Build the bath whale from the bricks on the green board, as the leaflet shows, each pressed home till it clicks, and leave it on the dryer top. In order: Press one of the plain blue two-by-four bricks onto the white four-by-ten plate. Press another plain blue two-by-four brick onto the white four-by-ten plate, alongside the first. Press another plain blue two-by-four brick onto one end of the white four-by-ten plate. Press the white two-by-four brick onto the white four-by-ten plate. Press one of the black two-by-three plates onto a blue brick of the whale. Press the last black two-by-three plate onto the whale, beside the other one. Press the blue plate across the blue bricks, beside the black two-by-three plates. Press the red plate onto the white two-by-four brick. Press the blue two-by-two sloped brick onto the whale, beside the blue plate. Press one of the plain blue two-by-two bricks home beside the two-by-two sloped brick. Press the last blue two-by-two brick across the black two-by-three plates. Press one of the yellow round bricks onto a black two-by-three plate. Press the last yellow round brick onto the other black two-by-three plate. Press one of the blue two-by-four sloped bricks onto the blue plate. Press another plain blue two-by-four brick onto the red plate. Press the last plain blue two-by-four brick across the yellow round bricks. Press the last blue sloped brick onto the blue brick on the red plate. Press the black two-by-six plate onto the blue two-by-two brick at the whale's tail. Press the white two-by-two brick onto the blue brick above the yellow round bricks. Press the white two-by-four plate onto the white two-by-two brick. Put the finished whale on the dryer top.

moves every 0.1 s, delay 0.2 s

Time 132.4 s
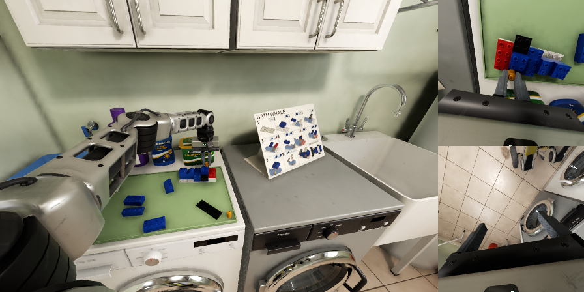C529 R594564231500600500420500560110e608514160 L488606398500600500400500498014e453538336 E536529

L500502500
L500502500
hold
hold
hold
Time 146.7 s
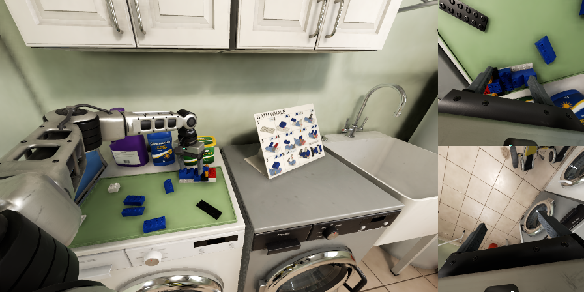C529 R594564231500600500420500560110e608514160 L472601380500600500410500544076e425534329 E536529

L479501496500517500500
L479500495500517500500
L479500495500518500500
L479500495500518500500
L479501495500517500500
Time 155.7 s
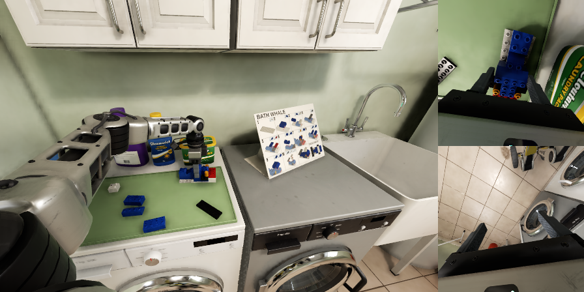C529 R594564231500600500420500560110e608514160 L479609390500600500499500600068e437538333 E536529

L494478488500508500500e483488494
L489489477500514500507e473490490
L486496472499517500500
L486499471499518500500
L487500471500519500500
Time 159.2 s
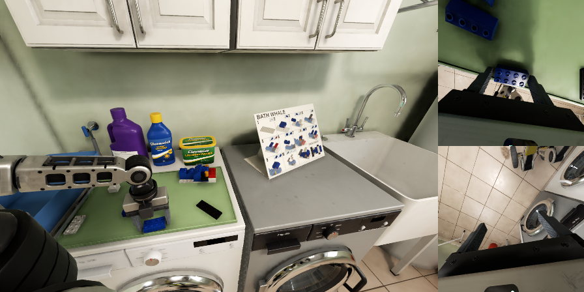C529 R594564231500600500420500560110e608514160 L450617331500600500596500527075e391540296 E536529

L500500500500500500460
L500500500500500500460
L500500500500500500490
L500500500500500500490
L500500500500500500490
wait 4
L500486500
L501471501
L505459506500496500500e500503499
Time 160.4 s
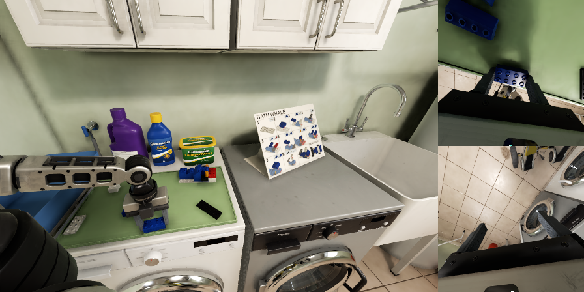C529 R594564231500600500420500560110e608514160 L450617331500600500596500527062e391540296 E536529

L509455512499492501500e505503510
L515462521499487501500
L520474528500483500500
L522486531500482500500
L522494531500481500500
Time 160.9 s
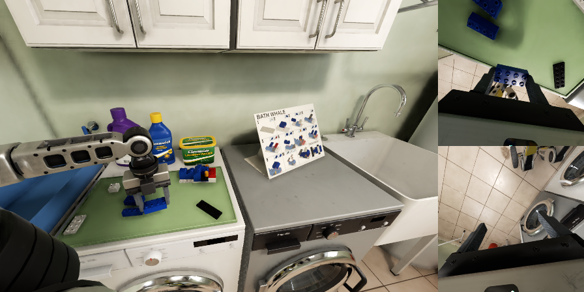C529 R594564231500600500420500560110e608514160 L454597336500600500593500538062e393540299 E536529

L523499530500481500500
L523500530501481500500
L522500530501481500500
L522500530501481500500
L522500530500481500500e527492521
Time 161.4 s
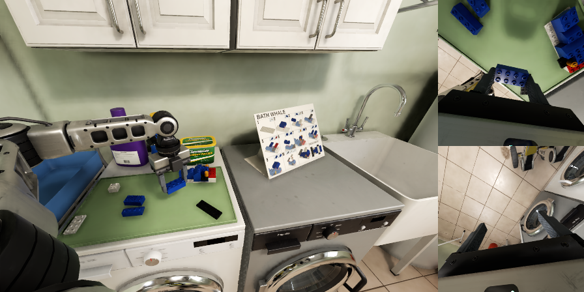C529 R594564231500600500420500560110e608514160 L466593352500600499574501567062e405536315 E536529

L522500531500481500500
L522500531501481500500
L522501530501482500500
L522500530501482500500
L522500530500481500500
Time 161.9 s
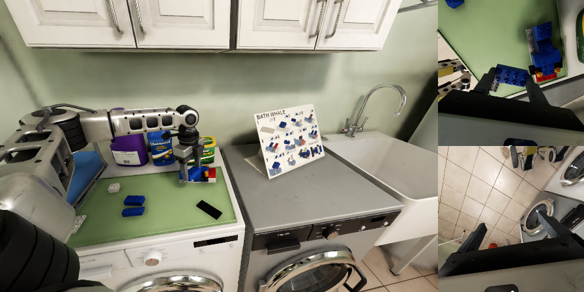C529 R594564231500600500420500560110e608514160 L477594367500600499549501587062e420533326 E536529

L522500530500481500500
L522501529501482500500e538498512
L520506526501484500500
L516512522501486500500
L509518514501491500500
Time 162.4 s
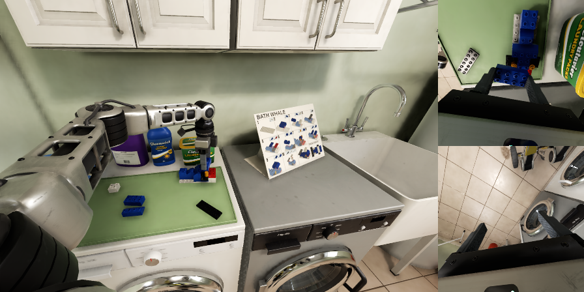C529 R594564231500600500420500560110e608514160 L490594384500600499513501599062e439533334 E536529

L504520507501496500500
L501514502
L500506500
hold
hold
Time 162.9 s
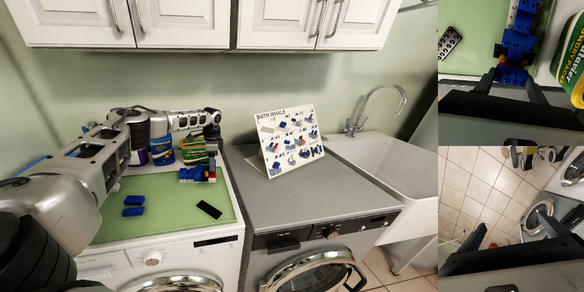C529 R594564231500600500420500560110e608514160 L495602391500600500499500600062e450536336 E536529

hold
L501503500
L501506500
L500509500
L499509500
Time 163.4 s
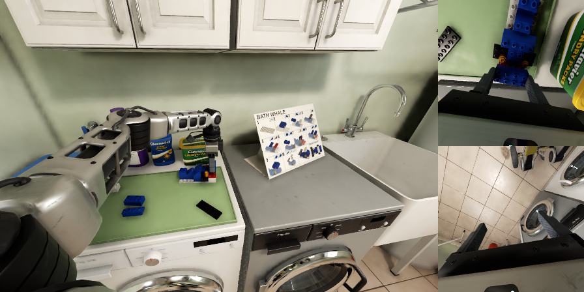C529 R594564231500600500420500560110e608514160 L495603391500600500499500600062e450537336 E536529

L499508500
L499505500
L500503500
L500502500
hold
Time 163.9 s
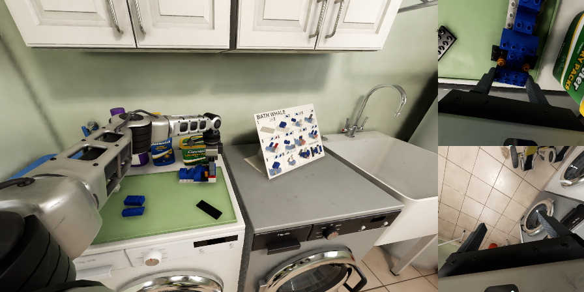C529 R594564231500600500420500560110e608514160 L494607391500600500499500600062e450539336 E536529

L500501500
hold
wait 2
L500502500
L500504500
L500507500
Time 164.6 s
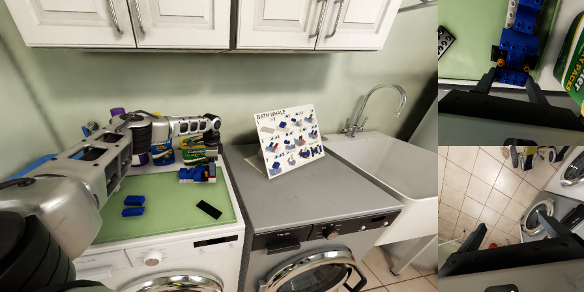C529 R594564231500600500420500560110e608514160 L495607391500600500499500600062e450539336 E536529

L500511500
L500516500
L500521500
L500519500
L500518500
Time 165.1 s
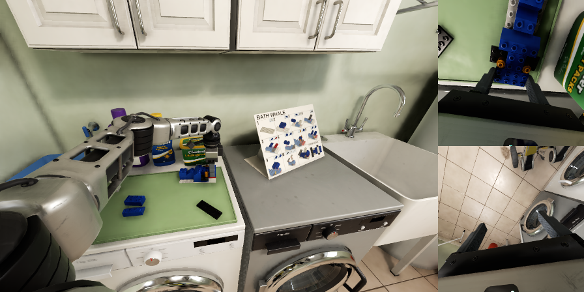C529 R594564231500600500420500560110e608514161 L495609392500600501499499600062e451540337 E536529

L500510500
L500503500
L500501500
hold
hold
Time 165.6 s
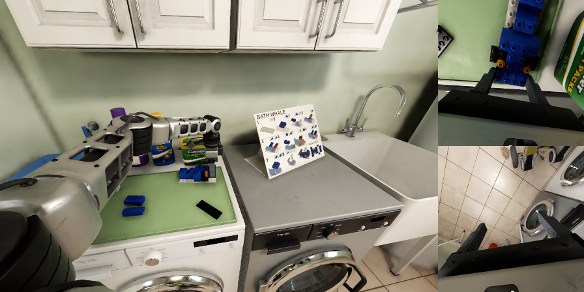C529 R594564231500600500420500560110e608514160 L495609391500600500499500600062e450540336 E536529

hold
L500501500499500500510
L500501500499500500506
hold
hold
hold
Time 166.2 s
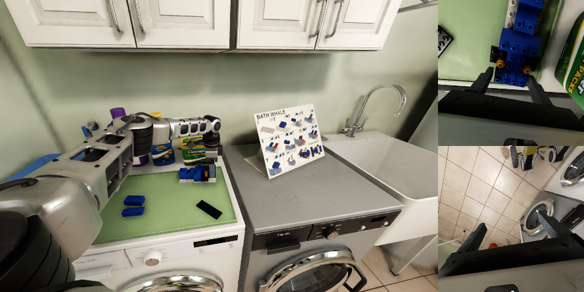C529 R594564231500600500420500560110e608514160 L495609391500600500499500600068e450540336 E536529

L500500500
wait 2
L499486499e496490500
L495474497e489484498
L478478489e469486495
L459491481500501500473
L449498477
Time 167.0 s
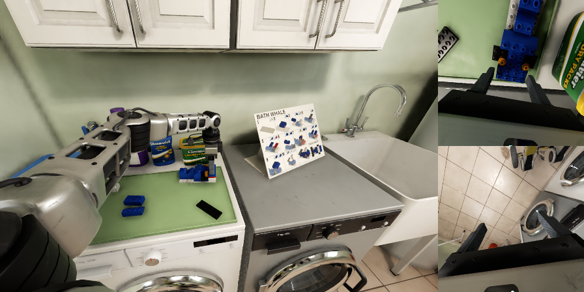C529 R594564231500600500420500560110e608514160 L494603390500600500499500600068e448537336 E536529

L449500475500501500500
L450500474
L450500475499502500500
L449500475
L449500475
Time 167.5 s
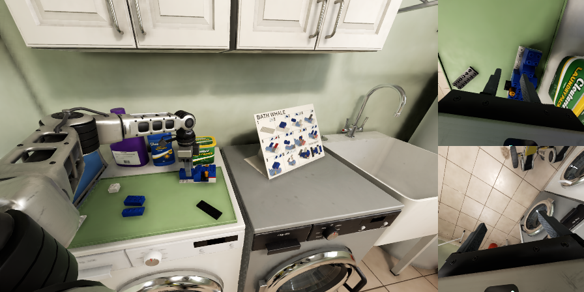C529 R594564231500600500420500560110e608514160 L469601379500600500500500600041e420535326 E536529

L450500475500501500500
L450501475
L449501476e471507461
L450501476499501501500e476509462
L459506480e481507467
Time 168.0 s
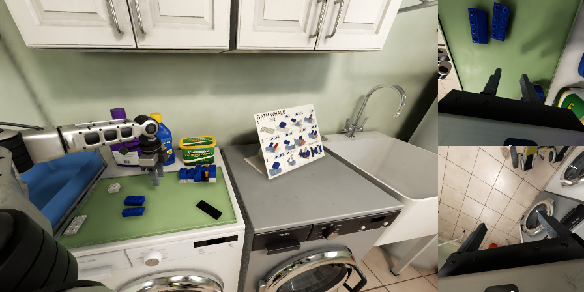C529 R594564231500600500420500560110e608514160 L445601367501600500503500600041e399538308 E536529

L470512485500501500500e488506476
L483519491e494502488
L494520497e499499498
L499514500e502499504
L500506500
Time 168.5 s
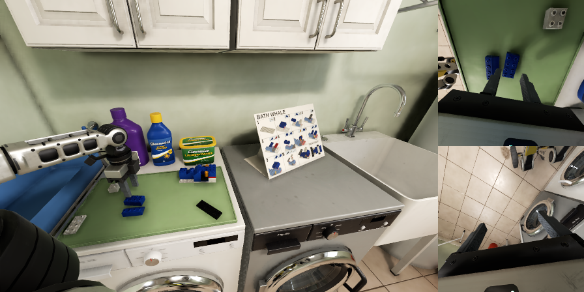C529 R594564231500600500420500560110e608514160 L423604357500600500504500600041e390541293 E536529

hold
hold
hold
L500507501
L500513501
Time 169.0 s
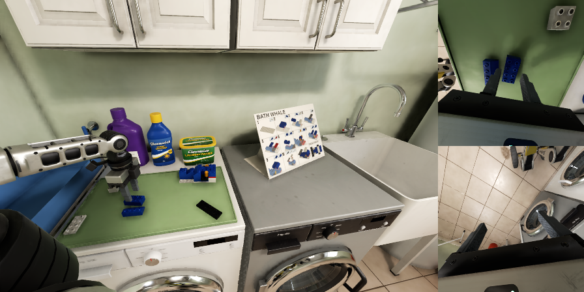C529 R594564231500600500420500560110e608514160 L423609357500600500504500600041e390540294 E536529

L500516500
L500515500
L500510500
L500505500
hold
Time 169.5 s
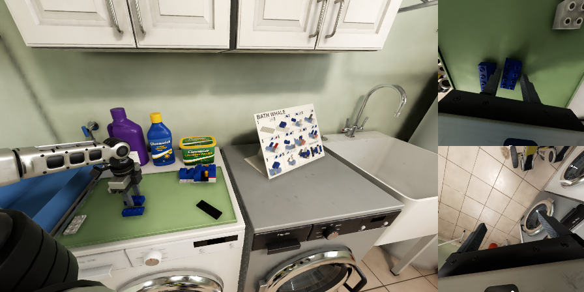C529 R594564231500600500420500560110e608514160 L423616357500600500504500600041e391540295 E536529

hold
L501500500500500500460
hold
hold
hold
hold
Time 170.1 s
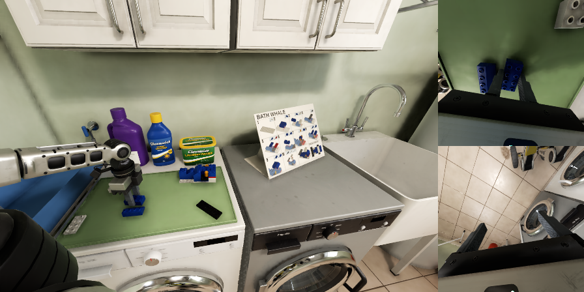C529 R594564231500600500420500560110e608514160 L423617357500600500504500600030e391540296 E536529

hold
L500486500
L500470501
L505458503500496500500
L511454506499492500500
L519461510499487500500
L524474513500483500500
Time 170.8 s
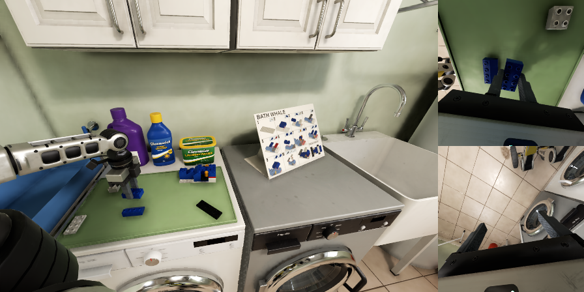C529 R594564231500600500420500560110e608514160 L423608357500600500503500600030e390540294 E536529

L526486514500481500500
L526493515500480500500
L526497515500481500500
L526499514500481500500
L526500514500481500500
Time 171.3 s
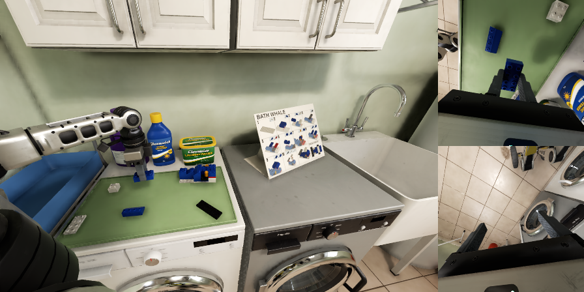C529 R594564231500600500420500560110e608514160 L436593364500600500472500596030e396538304 E536529

L526500515500481500500
L526500515500481500500
L525500514500481500500
Re500500499 L525500514500481500500e520494518
L526500514501481500500e521494518
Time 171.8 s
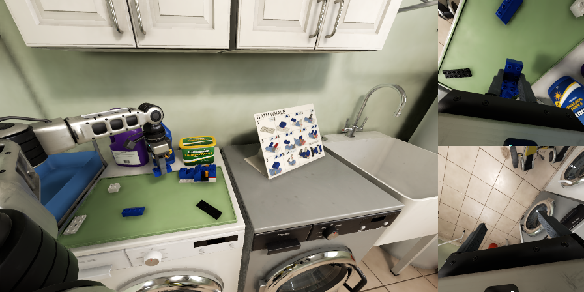C529 R594564231500600500420500560110e608514160 L450593371500600500440500580030e405536315 E536529

L526499515501481500500e522495517
L526500514500481500500e523496516
L526500514500481500500
L526500514500481500500
L526500514500481500500
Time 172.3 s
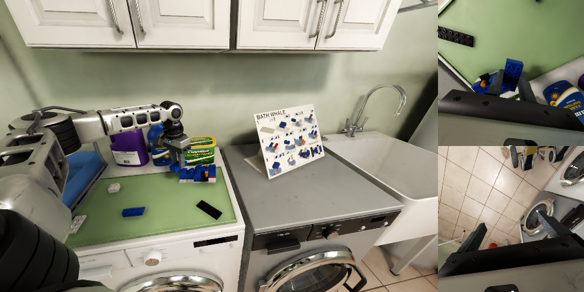C529 R594564231500600500420500560110e608514160 L464593379500600500416500554030e417534324 E536529

L526500514501481500500
L525500514501481500500
L525501514501482499500
L524506513500483499500
L521513512500485500500
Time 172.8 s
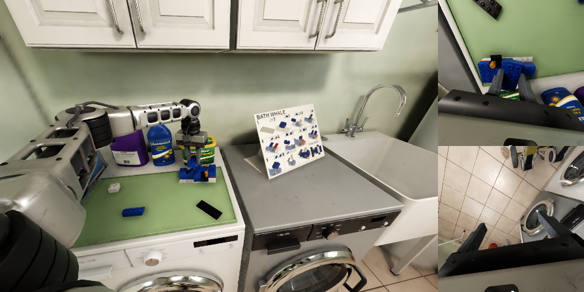C529 R594564231500600500420500560110e608514160 L477593386500600500402500521030e431533331 E536529

L513518508500490500500
L506520503500495500500
Re500501500 L501513501e504502501
L501506500
hold
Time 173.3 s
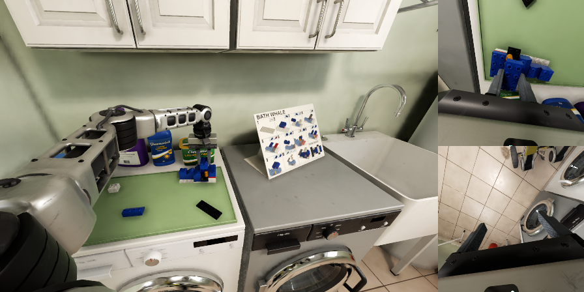C529 R594564231500600500420500560110e608514160 L486600391500600499400500499030e442537335 E536529

hold
L499500500
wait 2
L500502501
L499503501
L500503500
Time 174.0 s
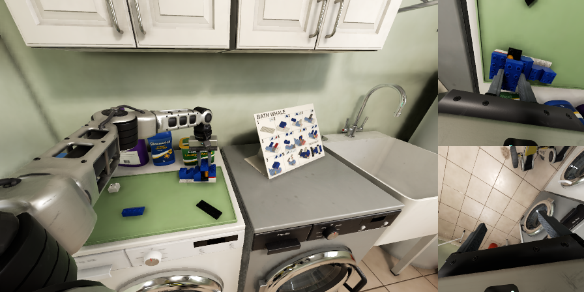C529 R594564231500600500420500560110e608514160 L486601391500600500400500499030e443536335 E536529

L500502500
L500502500
hold
hold
hold
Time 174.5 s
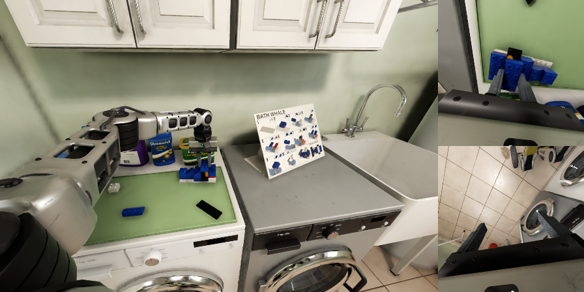C529 R594564231500600500420500560110e608514160 L486602391500600499400500499030e443537335 E536529

hold
L500500500500499500500
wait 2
L500502500
L500504500
L500506500
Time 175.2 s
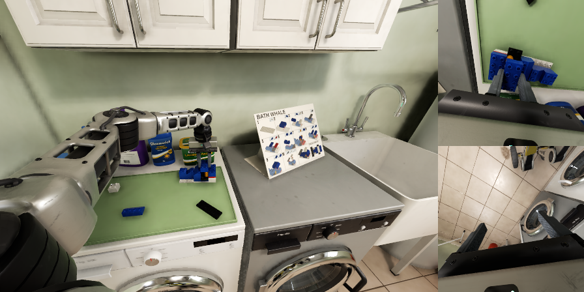C529 R594564231500600500420500560110e608514160 L486603391500600499400500498030e443537335 E536529

L500510500
L500514500
L500517500
L500518500
L500517500
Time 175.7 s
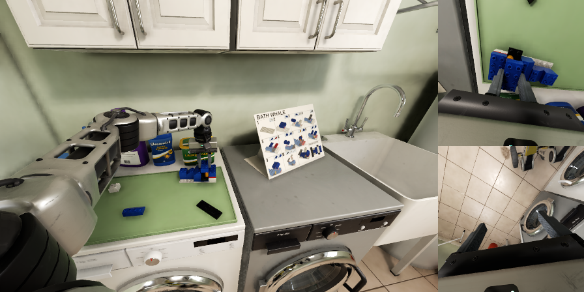C529 R594564231500600500420500560110e608514161 L486603392501600500400501498030e443537336 E536529

L500512500
L500506500
L500505500
hold
hold
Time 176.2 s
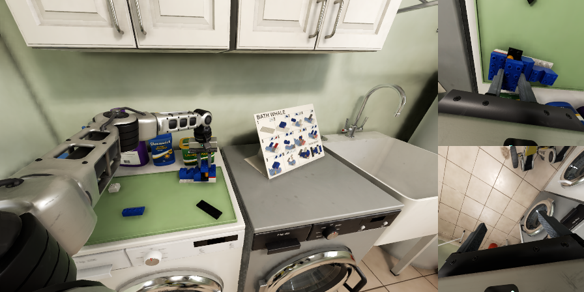C529 R594564231500600500420500560110e608514160 L486603391501600500400501498030e443537335 E536529

L500503500
L500500500
hold
L500499500
hold
hold
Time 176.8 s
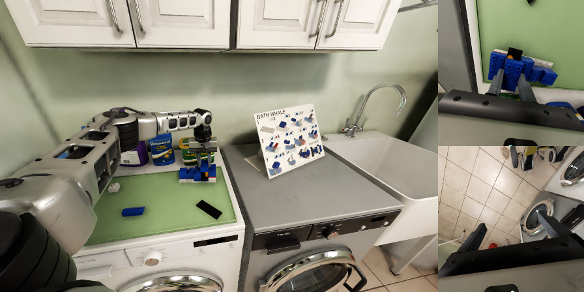C529 R594564231500600500420500560110e608514160 L486603391500600499400500498030e443537335 E536529

hold
L500500500501500500500
hold
L500500500
hold
hold
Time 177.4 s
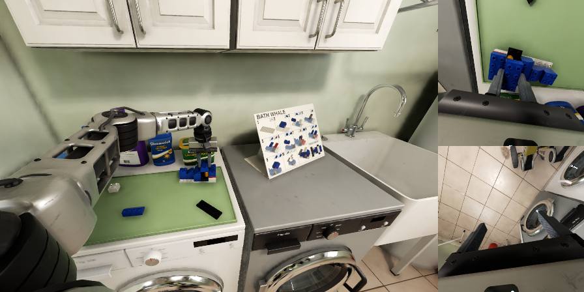C529 R594564231500600500420500560110e608514160 L486603391500600500400500498030e442537335 E536529

L500500500500501500500
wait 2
L500502500499500500500
L500504500
L500506500
L500510499
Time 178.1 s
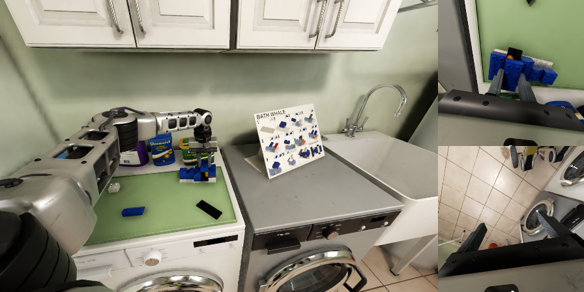C529 R594564231500600500420500560110e608514160 L486603391500600500400500499030e443537335 E536529

L500514499
L500517499
L500518499
L500517499
L500512499
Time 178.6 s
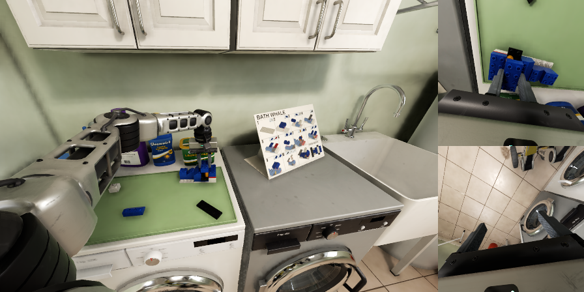C529 R594564231500600500420500560110e608514161 L487603392501600500400501499030e443538336 E536529

L500506499
L500505499
hold
hold
hold
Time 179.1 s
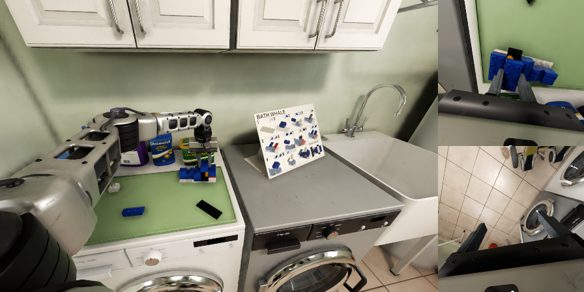C529 R594564231500600500420500560110e608514160 L486603391500600500400500499030e443537335 E536529

L500505500500500500511
hold
L500503500
hold
hold
hold
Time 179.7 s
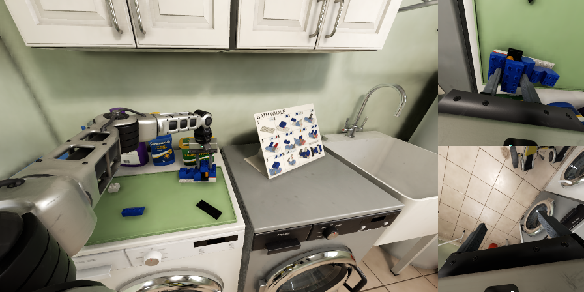C529 R594564231500600500420500560110e608514160 L486604391500600500400500499041e443538335 E536529

L500494500
L500487500
L500484500
L500486500e500492500
L500491500e501494501
L500496500e500497500
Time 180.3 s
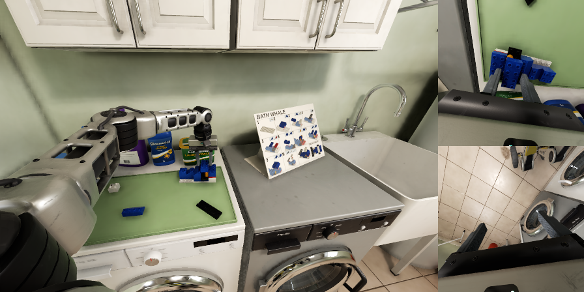C529 R594564231500600500420500560110e608514160 L486600391500600500400500499041e442536335 E536529

Le500500500
hold
hold
hold
L500500500500500500469
hold
